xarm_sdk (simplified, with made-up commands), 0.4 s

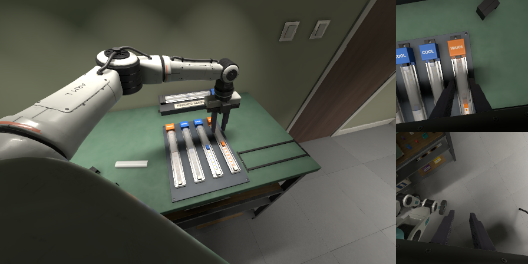R 259 -400 153, 0 0 -100, 8 -100 0, 38. L 577 187 54, 0 0 -100, 71 -71 0, 36. Base. Head 30 46. Camera 140 40 498, 60 35 -72, 50 -87 0
right.set_servo_cartesian([259.2, -400.1, 152.8, -179.9, -0.2, 4.8])
right.set_gripper_position(252)
left.set_servo_cartesian([576.8, 187.0, 53.5, 180.0, 0.0, 44.8])
left.set_gripper_position(239)
base.move(0.0, 0.0, 0.0)
head.move(30.0, 46.0)

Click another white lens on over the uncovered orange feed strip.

right.set_servo_cartesian([259.3, -400.0, 152.6, -179.9, -0.2, 4.8])
left.set_servo_cartesian([576.6, 186.9, 53.9, 180.0, 0.0, 44.8])
left.set_gripper_position(0)
